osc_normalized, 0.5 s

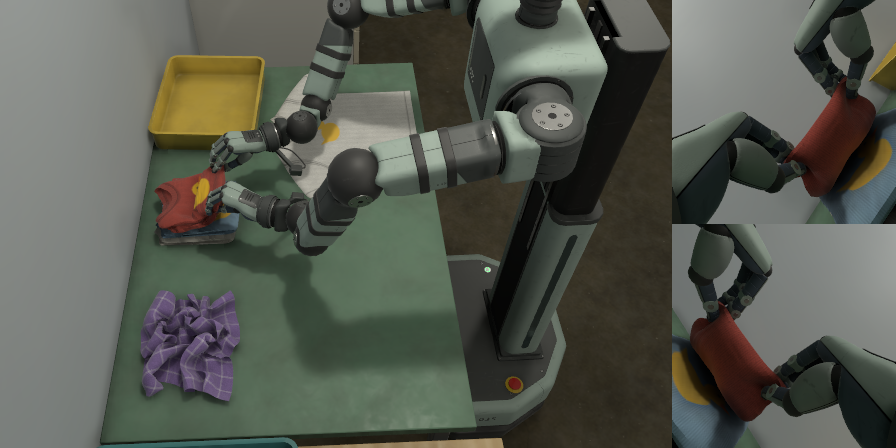R 640 -56 883, 75 19 -63, 57 29 77, 2, tips 15 26 104, 18 42 106, 4 40 106, -10 38 102. L 638 46 882, 75 -21 -63, -56 30 -77, 2, tips 14 -27 104, 18 -42 105, 4 -40 106, -10 -38 102. Base. Camera 430 927 1920, -3 -62 -79, -100 5 -1

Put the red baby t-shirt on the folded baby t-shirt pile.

[-0.109, 0.005, -0.186, -0.001, -0.010, 0.001, 1.00, 0.000, 0.000, 0.000, 0.000, 0.000, 0.000, 0.000, 0.000, 0.000, 0.000, 0.000, 0.000, -0.110, 0.001, -0.187, -0.001, -0.010, 0.001, 1.00, 0.000, 0.000, 0.000, 0.000, 0.000, 0.000, 0.000, 0.000, 0.000, 0.000, 0.000, 0.000, 0.000, 0.000, 0.000]
